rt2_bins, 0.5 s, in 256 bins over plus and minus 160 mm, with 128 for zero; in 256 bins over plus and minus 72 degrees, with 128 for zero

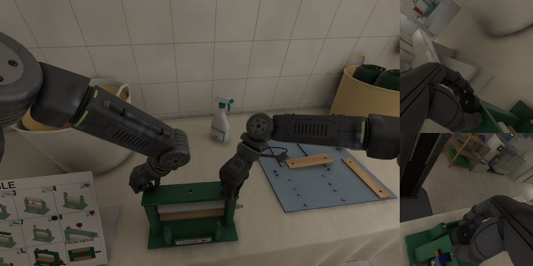R 423 -127 205, 0 0 -100, -62 79 0, 26, tips 13 20 105, 20 58 106, 5 58 105, -9 34 55, -18 33 50. L 458 123 204, 0 0 -100, -14 -99 0, 27, tips 13 -19 104, 20 -58 106, 5 -59 105, -9 -34 55, -18 -32 50. Base. Camera 140 -7 662, 77 -6 -63, -7 -100 0

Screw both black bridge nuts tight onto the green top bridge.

0 128 127 128 128 127 64 233 129 138 125 128 122 126 128 124 126 128 128 126 129 128 126 128 128 128 128 128 64 230 128 121 127 127 132 127 128 132 127 128 128 127 129 127 126 128 128 128
